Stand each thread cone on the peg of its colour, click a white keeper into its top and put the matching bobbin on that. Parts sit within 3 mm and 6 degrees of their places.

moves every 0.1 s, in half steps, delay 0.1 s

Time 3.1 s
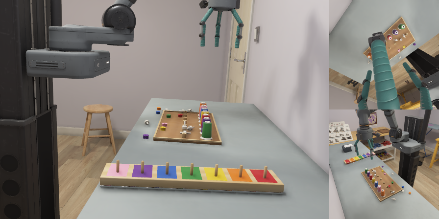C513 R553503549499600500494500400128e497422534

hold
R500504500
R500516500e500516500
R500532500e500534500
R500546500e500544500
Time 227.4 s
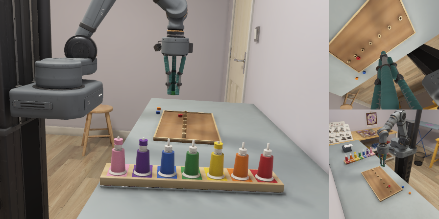C513 R513545537500600502493502400018e460444530

R508490388496540502500
R508490388498538501500
R508494387498538501500
R508496387498538501500
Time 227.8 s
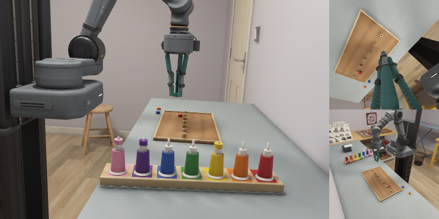C513 R515543513500600501464501407018e462443521

R508498388498538501500e521506460
R508500388498538501500e525512458
R507500389498538501500
R508498388497538499500
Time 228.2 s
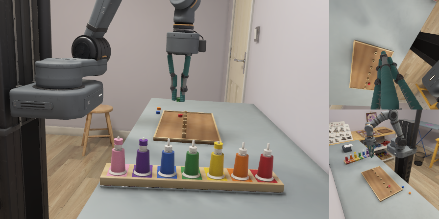C513 R516543489500600501439500421018e467445511

R508498388497538499500
R508498388500538500500
R508498388500538500500
R508500388498538501500
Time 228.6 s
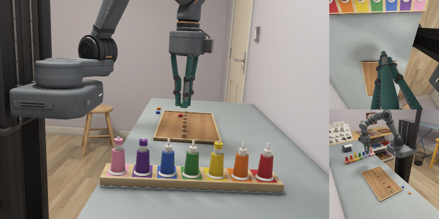C513 R518542464500600501419500441018e475447498

R508500388497538499500
R508498388499538498500
R507498389499538498500
R507504391497534499500
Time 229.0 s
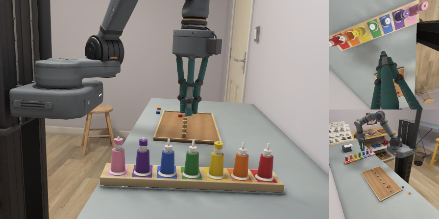C513 R520542437500600501405500470018e482451482

R507512400497526499500
R507520413499516498500
R505526447499508498500e514528458
R503526479
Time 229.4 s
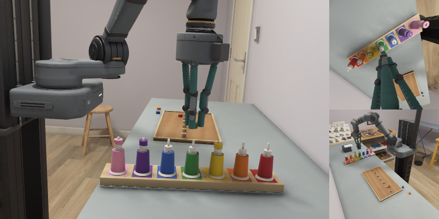C513 R521547422500600501402500481018e487457468

R502516499
hold
hold
hold
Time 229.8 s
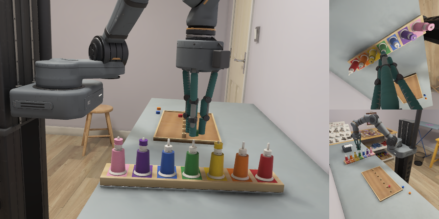C513 R521548422500600500402500480018e487458468

R500500500
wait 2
R498508501
R498518501
R500522500
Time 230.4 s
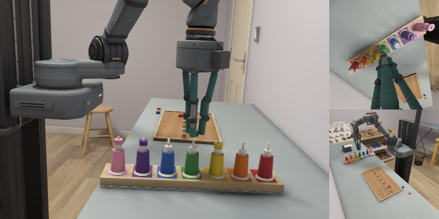C513 R521549422500600500402500480018e487458468

R500522500
R500522500
R500520500
R500512500
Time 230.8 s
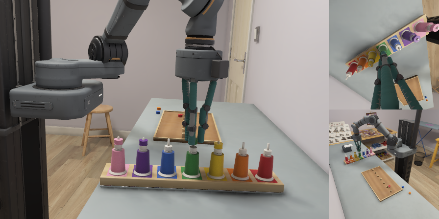C513 R521554422500600500402500480018e488460467

hold
hold
R500500500500500500511
hold
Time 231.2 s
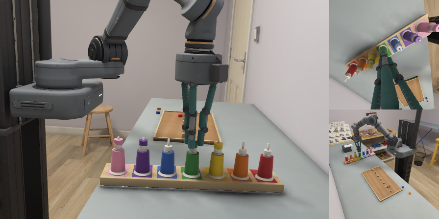C513 R521555422500600500402500480020e488460467

hold
hold
R500496500
R500478504
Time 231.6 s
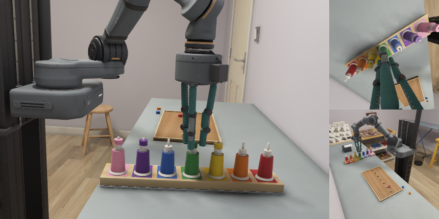C513 R521555422500600500402500480030e488460467

R500458513500500500503
R499454547500496500500
R501464583501492502500
R502480605501488502500
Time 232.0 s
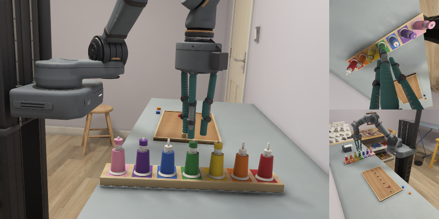C513 R521547429500600500402501478033e485454475

R502494609500486500500
R502504609500484500500
R502506609501484502500
R503508608501484502500
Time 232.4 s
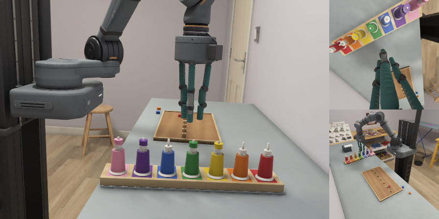C513 R521546452500600500405500468033e479450491

R503510608501484502500
R502508609502484499500e477498561
R502508609502484499500
R500508610500484500500
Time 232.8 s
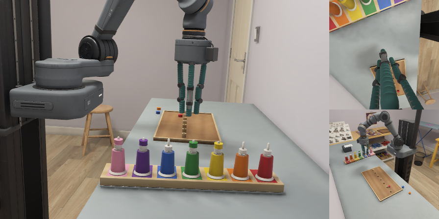C513 R522548479500600500410500456033e475449505

R503510608501482502500
R504510610503484501500
R502508609502484499500
R500508610502484499500
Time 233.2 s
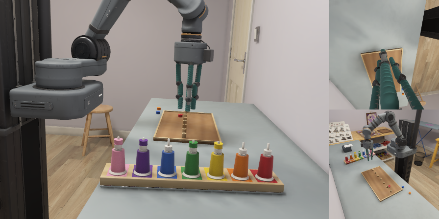C513 R522550502500600500417500445033e472448516

R502508609502484499500
R503510608500484500500
R503508608500484500500
R502508609502482499500
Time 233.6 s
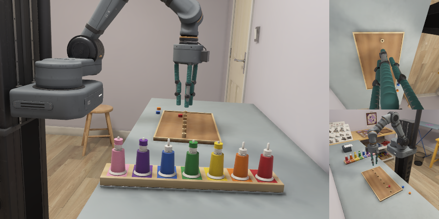C513 R523552526500600499424499435033e471449526

R502508609503484501500
R502508609502484499500e504522551
R502510609502484499500
R500512610502484499500
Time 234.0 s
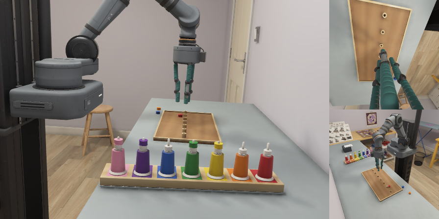C513 R523554547499600499431499427033e472453537

R503518607502484499500
R504526606502484499500
R503532602502484499500
R502546585502488499500
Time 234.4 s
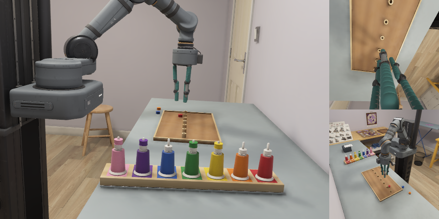C513 R523559572499600499442499419033e475460550

R503554565504492498500
R503548536
R502534514
R501518502
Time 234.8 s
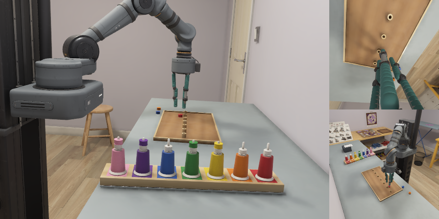C513 R523568582499600500445499417033e478467556

hold
hold
hold
hold
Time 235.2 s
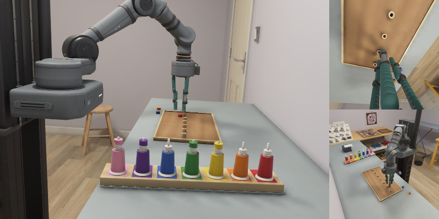C513 R523570582500600500445500417033e478467556

R498518496
R499534494
R500536496
R502526499e502522505
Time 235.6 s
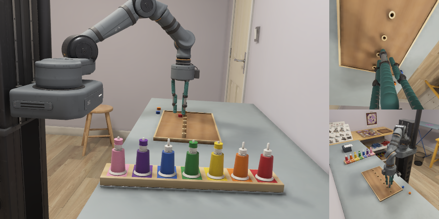C513 R523575581500600500445500417033e480469556

R498516501e500514504
R498504501e501502502
hold
R502500499500500500482
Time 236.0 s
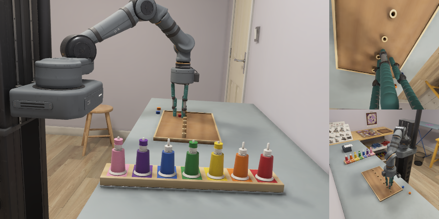C513 R523577581500600500445500417033e480471557

R500500500
hold
hold
hold
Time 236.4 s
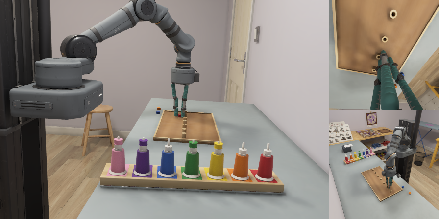C513 R523577581500600500445500417019e480471557

hold
hold
R500500500500500500494
hold
hold
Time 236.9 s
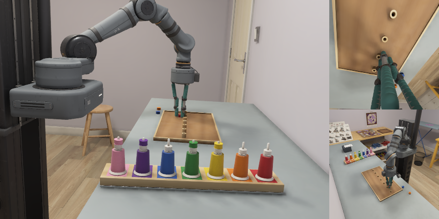C513 R523577581500600500445500417019e480471557

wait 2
R500480500
R501454497
R503428483498496501500
R507412468498492501500
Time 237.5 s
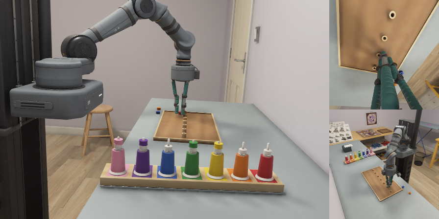C513 R523568580500600500446500416019e478466554

R514414445501488502500
R519426425501482502500
R523442410498480501500
R524454403496480502500
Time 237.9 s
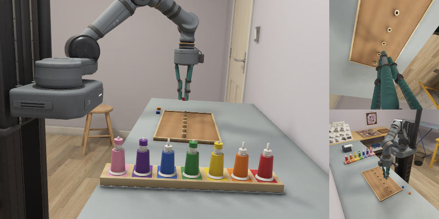C513 R527552565500600501456501410019e476456544

R526464398498480501500
R527472395499480503500e512486448
R527480395499480503500e515492451
R529484394498480501500
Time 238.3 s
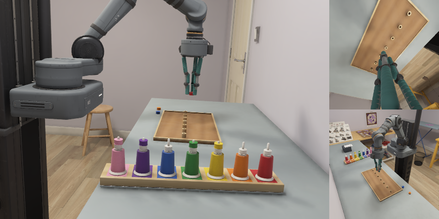C513 R532546546499600501468500405019e478452533

R529490394497480499500
R528492393498480501500
R528494393498480501500
R528496393500480500500
